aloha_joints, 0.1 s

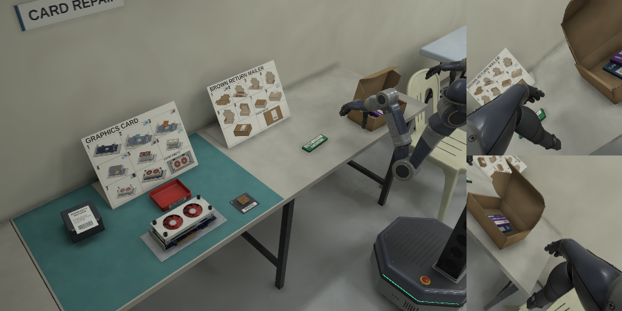R joints 85 24 -38 130 58 -102 -23, 367 -323 970, 22 6 -97, 94 26 23, 96, tips 15 -12 123, 21 106 124, 4 106 125, -13 106 122, -28 105 102. L joints 40 22 -37 122 16 -93 4, 470 215 932, 14 -2 -99, -99 8 -14, 94, tips 15 8 124, 21 -102 126, 3 -101 125, -13 -102 122, -28 -100 105. Torso joints 548. Base. Camera -362 1643 1988, 59 -50 -63, -65 -76 0
[0.697, 0.388, -0.645, 2.131, 0.287, -1.630, 0.067, 0.98, 0.015, 0.008, 0.124, 0.021, -0.102, 0.126, 0.003, -0.101, 0.125, -0.013, -0.102, 0.122, -0.028, -0.100, 0.105, 1.477, 0.415, -0.659, 2.263, 1.018, -1.788, -0.401, 1.00, 0.015, -0.012, 0.123, 0.021, 0.106, 0.124, 0.004, 0.106, 0.125, -0.013, 0.106, 0.122, -0.028, 0.105, 0.102, 0.548, 0.000, 0.000, 0.000]

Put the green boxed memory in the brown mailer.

[0.747, 0.431, -0.585, 1.993, 0.328, -1.546, -0.004, 0.98, 0.015, 0.008, 0.124, 0.021, -0.101, 0.126, 0.004, -0.101, 0.125, -0.013, -0.101, 0.122, -0.028, -0.100, 0.104, 1.477, 0.415, -0.660, 2.263, 1.017, -1.788, -0.401, 1.00, 0.015, -0.012, 0.123, 0.021, 0.106, 0.124, 0.004, 0.106, 0.125, -0.013, 0.107, 0.122, -0.028, 0.104, 0.102, 0.548, 0.000, 0.000, 0.000]
